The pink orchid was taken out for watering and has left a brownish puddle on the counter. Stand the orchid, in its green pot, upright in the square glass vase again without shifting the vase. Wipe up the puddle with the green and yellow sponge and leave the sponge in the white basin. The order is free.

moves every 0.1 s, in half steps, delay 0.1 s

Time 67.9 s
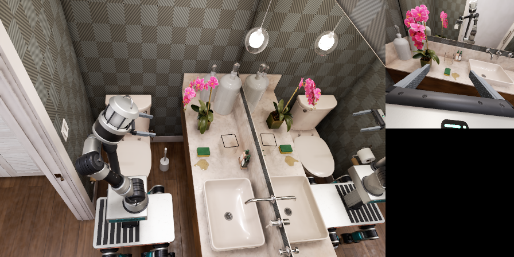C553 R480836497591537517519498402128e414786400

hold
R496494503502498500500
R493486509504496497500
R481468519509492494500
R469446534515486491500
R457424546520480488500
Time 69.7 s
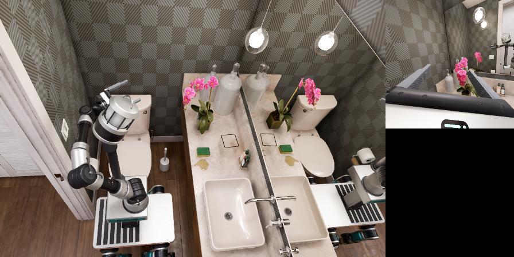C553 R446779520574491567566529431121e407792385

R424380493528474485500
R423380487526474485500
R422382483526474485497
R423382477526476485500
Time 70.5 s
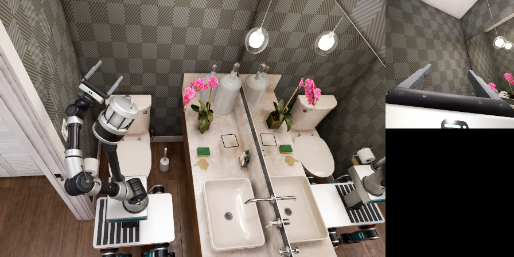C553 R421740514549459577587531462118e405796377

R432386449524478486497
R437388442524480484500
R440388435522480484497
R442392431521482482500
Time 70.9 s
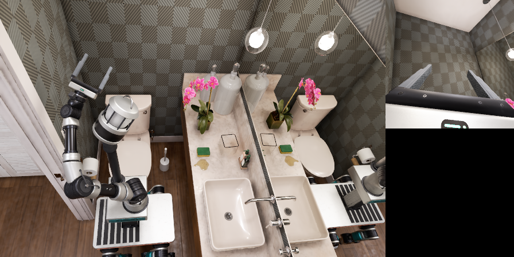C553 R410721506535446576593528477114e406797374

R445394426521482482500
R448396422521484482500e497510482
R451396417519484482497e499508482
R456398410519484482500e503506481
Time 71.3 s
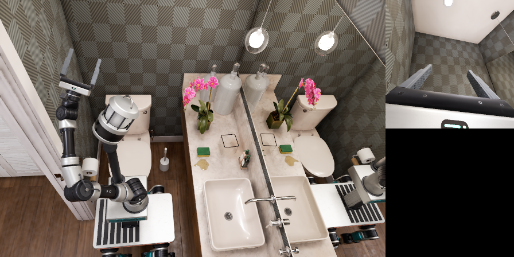C553 R401704494522434572597520489111e406798371

R460402407519486481500
R467404404517488481500
R471406401517490481497
R479410398515492479500
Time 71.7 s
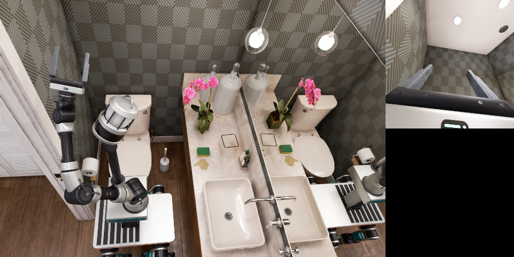C553 R394688479509426567599510498108e409797367

R484414395515492479500
R492418392512494478500
R502422390510498478495
R516426390508502478500e513502482
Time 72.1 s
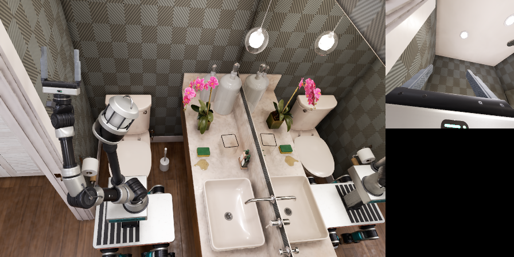C553 R391673461497421561600498503103e414796363

R528430392506504479497
R543440397501508480500
R560450402497512480497
R577466416491516483500
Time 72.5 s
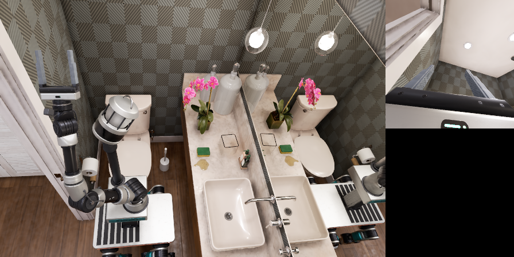C553 R397662444489420560599486500097e412797363

R595478427485520486497
R615492446480522491500
R623506463475522496500
R630520476472522501500
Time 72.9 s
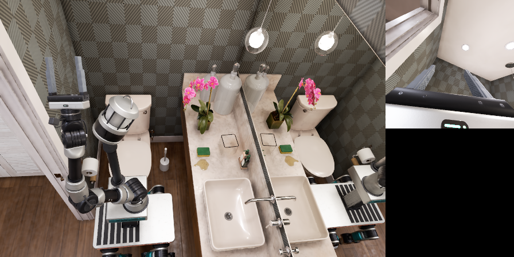C553 R412659432489427567597477491094e415796362

R634530487470522505495
R633538496471522507500
R634546501469520511500
R633552506468518514500
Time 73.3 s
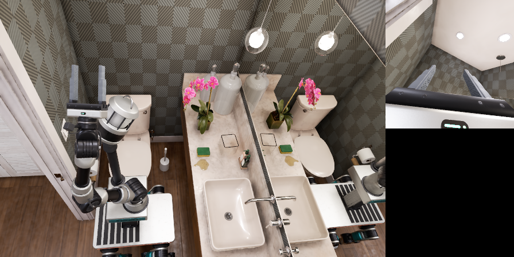C553 R434664430500439579596477483089e419793362

R632558510468516516496
R628562511469516518500
R626566513469514520500
R622570514469512521500
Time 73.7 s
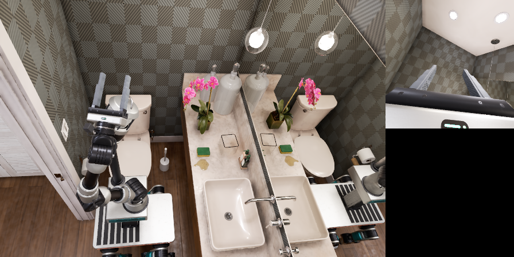C553 R455673431512454588596482478085e424790363

R620574516469512521495
R618578514470510523500
R616580515471508523500
R616582515472508525500
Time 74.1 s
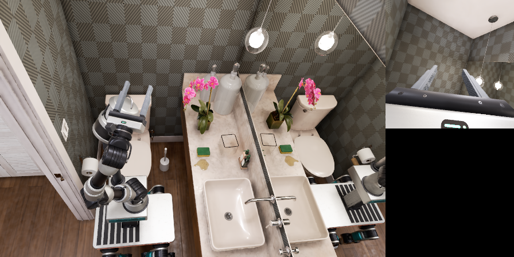C553 R475685433522472593596491474080e428787364

R614584515472506527496
R611586518474506527500
R608586516474504529500
R606588516476504528500
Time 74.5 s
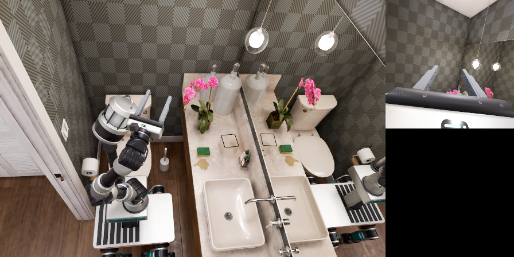C553 R494699435528490595596501472076e434784367

R607588518478502528496
R605590521478502528500
R603590521480502528500
R601590521482500527500e548482518
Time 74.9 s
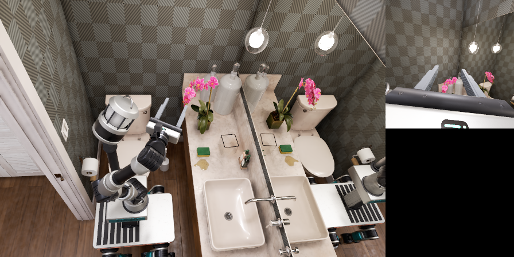C553 R512714438529506595594513470072e441781370

R599590522484500527496e550482520
R599590524484500527500e551482524
R598590528486500527500
R594592531488500526500
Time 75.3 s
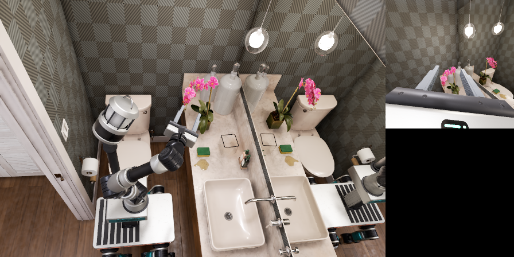C553 R528729442527519594592525469068e449778373

R593592533488498524496
R591590535490498522500
R592592537492500522500
R584588538491500520500
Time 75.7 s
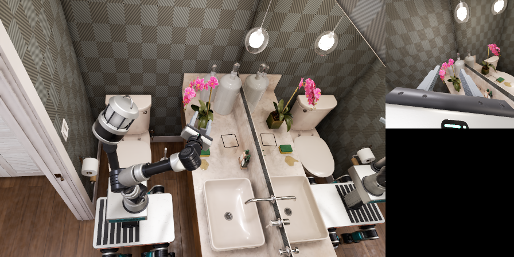C553 R544744447522529593588536468064e458775381

R575580536493500517500
R560564530494500513500
R544546521495500509497
R524528512499500504497
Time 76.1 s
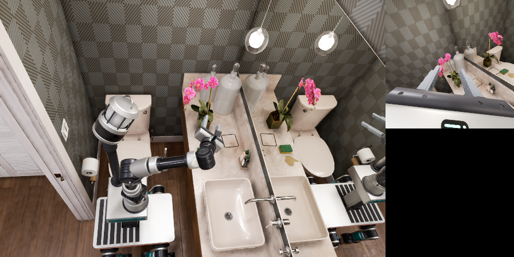C553 R556756453519534592584543467064e465773391

hold
hold
hold
hold
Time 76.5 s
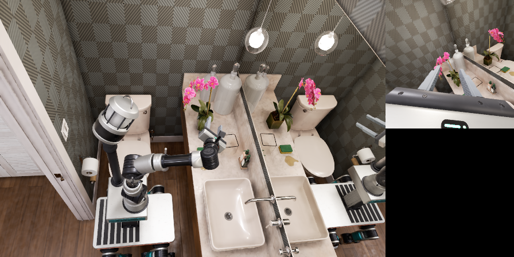C553 R558759454518534592584544467061e466773393

hold
R507508503498500502500
R516518509
R530540523497500507500
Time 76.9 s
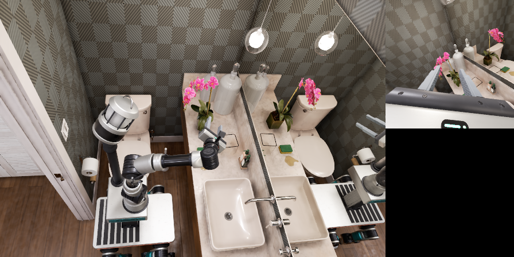C553 R558760454518535592583544467061e467773394

R545558535497500509500
R557578547496500511500
R564590556494500511500e558514604
R567598562493500509500e560518601
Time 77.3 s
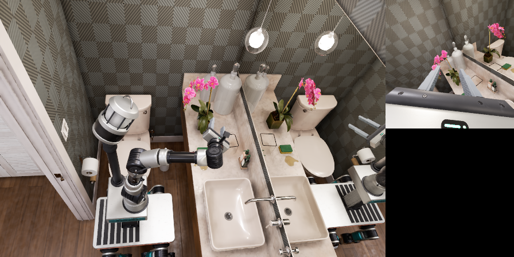C553 R566769460516537591581548466061e473773407

R566602566493500509500
R560602569493500507500
R555604572493500505500
R549604575492500503500
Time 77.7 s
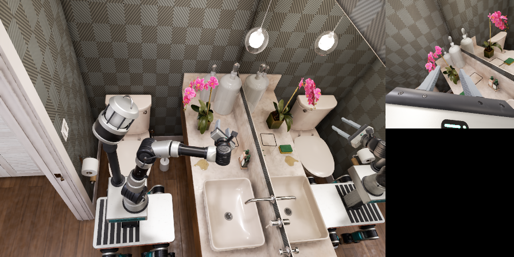C553 R576786470514542590579550464061e483777420

R546604579490500502500
R540604580490500500500e531528562
R535604583489500498500e525530563
R527604589491498495500
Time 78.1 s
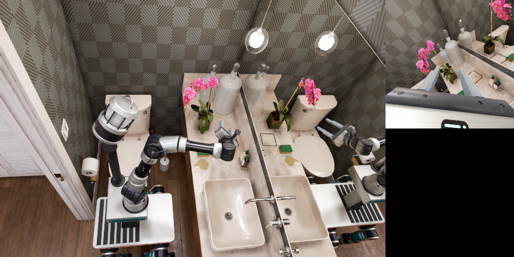C553 R584803483513546588578549462061e488782430

R522602592491498495500
R516600593490498491500
R508598596490498490500
R501596599488498488500e492526558
